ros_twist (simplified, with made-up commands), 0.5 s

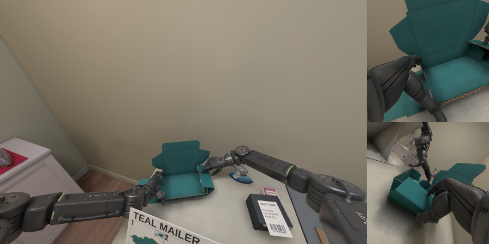R 510 -175 873, 1 46 -89, 2 89 46, 34, tips 13 7 105, 13 71 105, 5 36 63, -8 34 56, -17 33 50. L 463 50 859, 9 -49 -87, -100 -8 -5, 81, tips 13 31 88, 18 -110 90, 3 -110 91, -11 -111 88, -26 -105 70. Base. Camera 142 -9 1450, 83 -8 -55, -10 -100 0

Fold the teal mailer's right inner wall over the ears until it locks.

right_twist: {linear: {x: 0.000, y: 0.000, z: 0.000}, angular: {x: 0.00, y: 0.00, z: 0.00}}
right_gripper: {position: 0.035}
right_thumb: {thumb_x: 0.000, thumb_y: 0.000, thumb_z: 0.000}
right_index: {index_x: 0.000, index_y: 0.000, index_z: 0.000}
right_middle: {middle_x: 0.000, middle_y: 0.000, middle_z: 0.000}
right_ring: {ring_x: 0.000, ring_y: 0.000, ring_z: 0.000}
right_little: {little_x: 0.000, little_y: 0.000, little_z: 0.000}
left_twist: {linear: {x: -0.011, y: 0.003, z: -0.012}, angular: {x: 0.00, y: 0.06, z: -0.03}}
left_gripper: {position: 0.081}
left_thumb: {thumb_x: 0.000, thumb_y: 0.000, thumb_z: 0.000}
left_index: {index_x: 0.000, index_y: 0.000, index_z: 0.000}
left_middle: {middle_x: 0.000, middle_y: 0.000, middle_z: 0.000}
left_ring: {ring_x: 0.000, ring_y: 0.000, ring_z: 0.000}
left_little: {little_x: 0.000, little_y: 0.000, little_z: 0.000}
cmd_vel: {linear: {x: 0.000, y: 0.000}, angular: {z: 0.000}}
